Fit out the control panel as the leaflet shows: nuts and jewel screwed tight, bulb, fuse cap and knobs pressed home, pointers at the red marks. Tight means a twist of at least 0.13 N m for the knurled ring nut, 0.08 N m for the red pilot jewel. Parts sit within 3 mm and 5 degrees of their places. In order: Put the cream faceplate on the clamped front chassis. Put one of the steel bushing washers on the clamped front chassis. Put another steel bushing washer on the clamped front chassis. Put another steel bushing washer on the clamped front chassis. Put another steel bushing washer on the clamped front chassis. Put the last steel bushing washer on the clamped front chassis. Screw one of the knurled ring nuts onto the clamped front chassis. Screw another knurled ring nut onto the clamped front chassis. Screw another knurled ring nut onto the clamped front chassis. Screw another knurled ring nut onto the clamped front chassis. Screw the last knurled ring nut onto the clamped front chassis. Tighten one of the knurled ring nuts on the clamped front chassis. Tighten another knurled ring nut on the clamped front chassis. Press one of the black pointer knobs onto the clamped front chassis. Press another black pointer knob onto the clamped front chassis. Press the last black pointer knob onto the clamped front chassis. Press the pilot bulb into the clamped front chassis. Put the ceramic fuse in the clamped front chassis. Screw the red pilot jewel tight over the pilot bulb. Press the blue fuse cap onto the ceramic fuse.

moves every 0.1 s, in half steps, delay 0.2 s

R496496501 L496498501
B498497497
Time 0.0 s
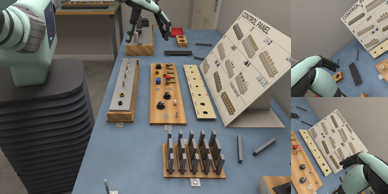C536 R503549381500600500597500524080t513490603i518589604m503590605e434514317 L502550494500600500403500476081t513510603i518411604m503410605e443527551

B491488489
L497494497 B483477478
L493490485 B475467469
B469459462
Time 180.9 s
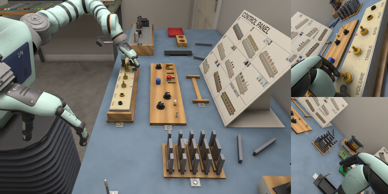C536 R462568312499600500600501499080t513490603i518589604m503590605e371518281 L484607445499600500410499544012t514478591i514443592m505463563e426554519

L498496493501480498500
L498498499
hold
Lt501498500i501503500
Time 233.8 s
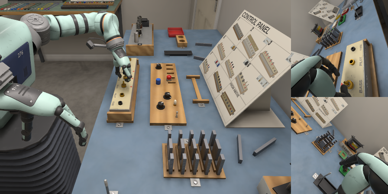C536 R462568312499600500600501499080t513490603i518589604m503590605e370517281 L480599411500600500435500576014t515479590i514442591m505464559e450570500

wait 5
Lt500501501i500499502
Lt500505507i499493509
Lt500516513i498481513
Lt499525512i499475510
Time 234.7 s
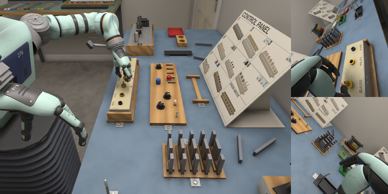C536 R462568312499600500600501499080t513490603i518589604m503590605e370518281 L480599411500600500435500576015t515480591i514441593m505464562e450570500

Lt500526506i500480504
Lt499517500
Lt499508498i501495499
Li500497499
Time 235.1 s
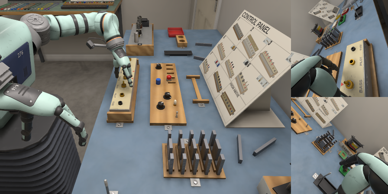C536 R462568312499600500600501499080t513490603i518589604m503590605e370518281 L480599411500600500435500576055t514506604i513414605m505464562e450570500

hold
hold
L499488502t500493502i500507502
L501476502500502500500t500487502i500513502
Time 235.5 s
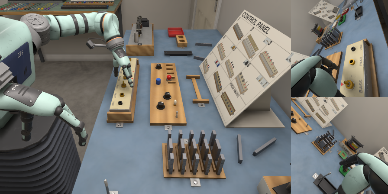C536 R462568312499600500600501499080t513490603i518589604m503590605e370518281 L480599411500600500435500576061t513511603i513411604m505464562e450570500

L515468500500506500500t500484501i500516501
L532466497500510500500t500488500i500512500
L550474493500516500500t500490500i500510500
L564484493501522498500t500489500i500511500
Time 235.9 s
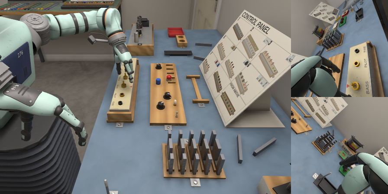C536 R462568312500600500600500499080t513490603i518589604m503590605e370517281 L483594411500600500438500578040t513497605i513426606m505464562e450568500

L577494493501526498500t500495500i500504500
L583498493498528499500t500486498i501512498m500500498
L583506493498528499500t500499500i500503500m500500501
L581516492501528498500t500497500m500500501
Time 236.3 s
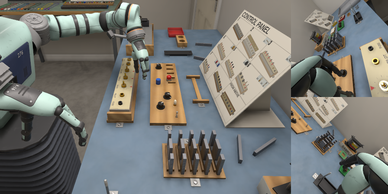C536 R462568312500600500600500499080t513490603i518589604m503590605e370517281 L499592409499600500452499588025t513487605i513435605m505464562e455569493

L573532494501524496500t500493499i500508499m499500500
L560544494499520496500t500499500i500499500m500500501
L540550497499514498500m500500501
L521550500501508498500m500500501
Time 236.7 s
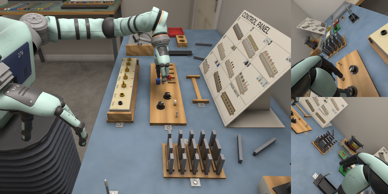C536 R462568311500600500600500499080t513490603i518589604m503590605e370517281 L517598408499600500471500596014t513480604i513443605m505464562e461573480

L508540500t500502500
L500526500
L498512501
hold
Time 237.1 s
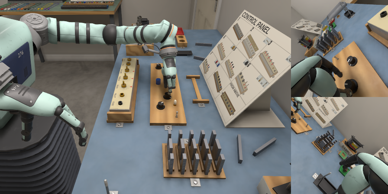C536 R462568311500600500600500499080t513490603i518589604m503590605e370517281 L521608407499600500477500597019t513482604i513438605m505464563e462578474

hold
L497508503t500498500i500502500
L497518503t500495500i500504500
L498516501i500504500
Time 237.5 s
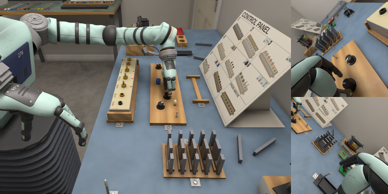C536 R462568311500600500600500499080t513490603i518589604m503590605e370517281 L521609407500600500477500597019t513483604i513438605m505464563e462580474

L499510502t500496500i500504500
Lt500497500i500504500
L498498501t500497500i500505500
Lt500497500i500505500
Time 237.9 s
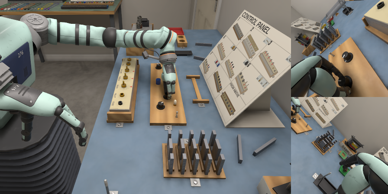C536 R462568311499600500600501499080t513490603i518589604m503590605e370518281 L522613407500600500477500597012t513478604i513443605m505464563e461582474

L498494501t500497500i500505500
L498482501t500498499i500503499m500500499
L495466505t500494498i500506497m500500498
L484448512500496500500t500490497i501510496m500500497
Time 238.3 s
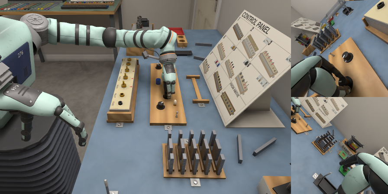C536 R462568311500600500600501499080t513490603i518589604m503590605e370517281 L521612407500600500477500597009t513476605i513446606m505464563e461582474

L470434525500490500500i501509497
L450434544500486500500m500500497
L431444559500480500500
L416464570499474502500m500500497
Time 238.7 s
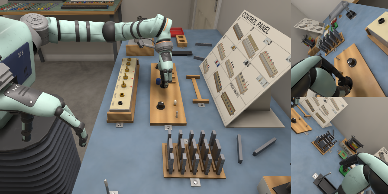C536 R462568311499600500600501499080t513490603i518589604m503590605e370518281 L517601411501600500472500596007t513475604i513447605m505464560e461577479

L407484578499472502500
L407496579499472502500
L410498574499474504500m500500497
L421498565499478504500
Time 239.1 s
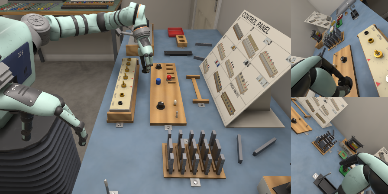C536 R462568312499600500600501499080t513490603i518589604m503590605e370518281 L499595427502600500453501588007t513475604i513447605m505463557e449572501

L435500554501480502500
L457502535501486502500m500499498
L476504518
hold
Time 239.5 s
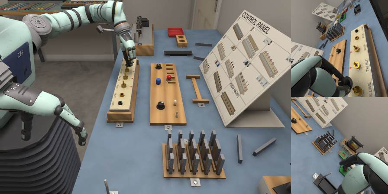C536 R461568312499600500600501499080t513490603i518589604m503590605e370518281 L483595440501600500439501579007t513475604i513447605m505463554e430566518

L498500501
hold
hold
L498500499500510500500e504518499
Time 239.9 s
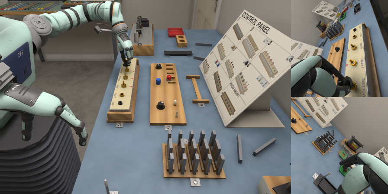C536 R462568312499600500600501499080t513490603i518589604m503590605e371518281 L481596441500600500438500578008t513475604i513447605m505462553e427565520

L498504499500518500500e507522496
L498506499500514500500
L498504499
L498506499
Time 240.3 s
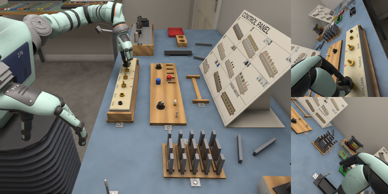C536 R462568312500600500600500499080t513490603i518589604m503590605e371518281 L481597441500600500445500583008t513475604i513447605m505462553e428567520

L498510499
L498510499
L498508501
hold
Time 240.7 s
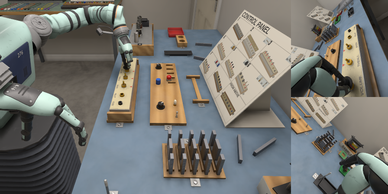C536 R462568312500600500600500499080t513490603i518589604m503590605e371517281 L481599441500600500446500584008t513475604i513447605m505462553e428568519

L498498499
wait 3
Lt500493498i501507498
L498500501t500494499
L498502501i501506499
L498506499t500495499
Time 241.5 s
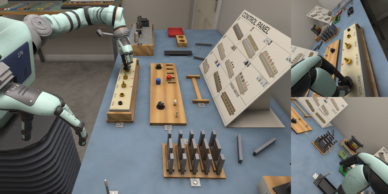C536 R462568312499600500600501499080t513490603i518589604m503590605e371517281 L481600441500600500446500584008t513475604i513447605m505462553e428569520

L498510499i501505499
L499514502m500500501
L499516502
L498516501t501496499
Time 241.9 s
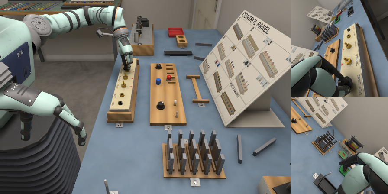C536 R461568312500600500600500499080t513490603i518589604m503590605e371517281 L481601441501600500445500584008t513475604i513447605m505462553e427569520

hold
hold
L498508501t500498500i500503500
L498498501t500499500i500499500
L498494501t500501500
